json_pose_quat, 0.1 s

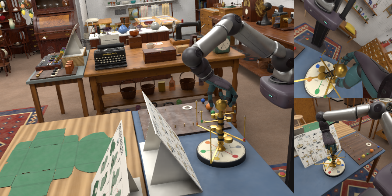R 458 296 238, 1 1 -100, -100 7 -1, 57, tips 15 10 124, 23 83 125, 6 83 125, -10 40 66, -21 39 59. Base. Camera 773 1422 736, -1 -93 -36, -99 5 -9
{"arm": {"position": [0.458, 0.296, 0.238], "rotation": [0.008, -0.682, 0.731, 0.002], "gripper": 0.057, "thumb": [0.015, 0.010, 0.124], "index": [0.023, 0.083, 0.125], "middle": [0.006, 0.083, 0.125], "ring": [-0.010, 0.040, 0.066], "little": [-0.021, 0.039, 0.059]}, "base": [0.000, 0.000, 0.000]}

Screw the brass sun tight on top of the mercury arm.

{"arm": {"position": [0.458, 0.295, 0.238], "rotation": [0.000, -0.776, 0.631, -0.003], "middle": [0.006, 0.084, 0.125], "ring": [-0.010, 0.041, 0.065]}}
